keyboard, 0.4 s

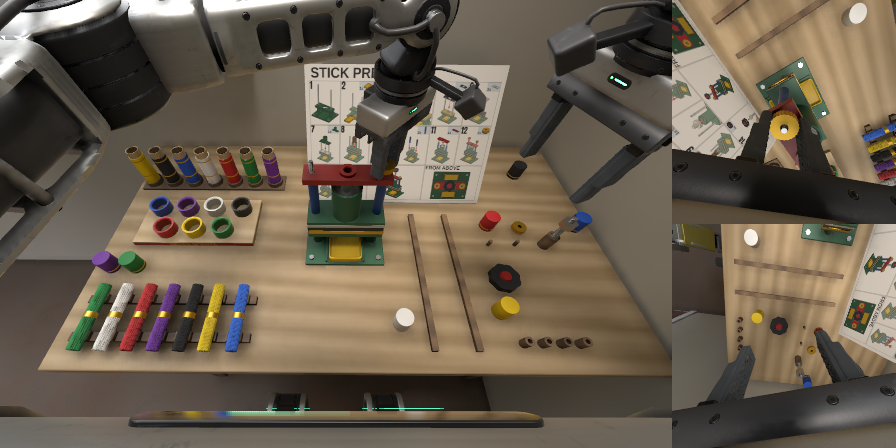R 261 226 238, 0 100 0, -34 0 94, 70. L 79 305 329, 0 100 0, -68 0 -73, 29. Base. Head 0 55. Camera 536, 0 82 57, 100 0 0

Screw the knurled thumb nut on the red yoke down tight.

L> e47 x10
